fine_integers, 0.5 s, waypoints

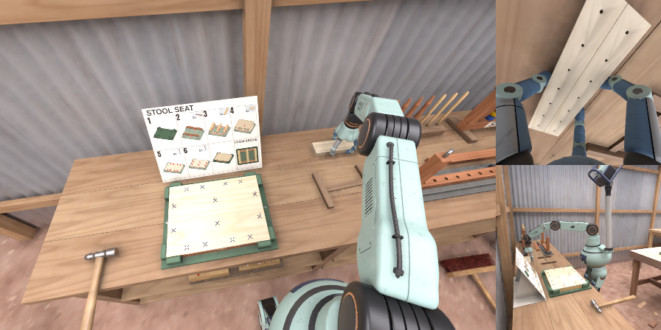R 600 -319 795, 0 0 -100, -100 1 0, 73, tips 0 -52 146, 33 23 145, -34 23 146. Base. Head -10 54. Camera 42 198 1552, 58 -10 -81, -17 -99 0
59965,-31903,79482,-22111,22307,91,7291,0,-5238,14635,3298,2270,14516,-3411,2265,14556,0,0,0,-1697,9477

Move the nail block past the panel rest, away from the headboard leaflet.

59964,-31899,79502,-22111,22303,88,9372,0,-4962,14741,5050,2757,14643,-4990,2755,14661,1,1,0,-1702,9473
